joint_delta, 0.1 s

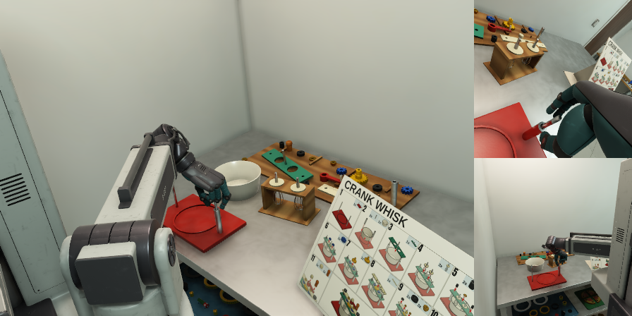R joints -57 88 4 -36 -98 106, 396 334 981, 2 0 -100, 64 -77 1, 30, tips 15 25 122, 24 70 123, 6 70 123, -9 31 78, -18 32 70. Torso joints 696. Base. Camera -70 -682 1701, 42 78 -47, 84 -53 -11

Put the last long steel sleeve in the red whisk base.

R500528500497478483503t500499500i500501500m500501500r501500499l500500501 B500500500
